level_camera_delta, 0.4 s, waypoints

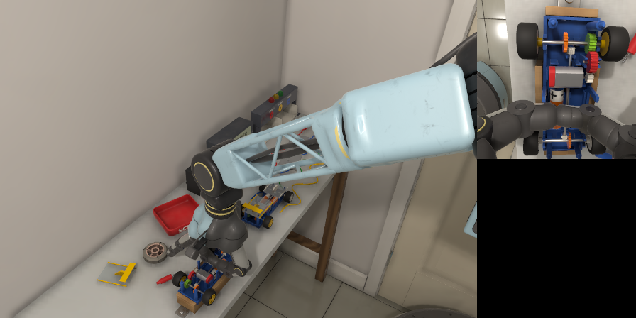R -37 692 565, -4 100 3, -82 -5 57, 0, tips 0 -10 155, 30 109 170, 0 6 157, -30 101 174. Camera 730, 1 58 81, 100 -1 0

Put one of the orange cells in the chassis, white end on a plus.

R500489501500500500501t500517490i500495503m500473482r500494503
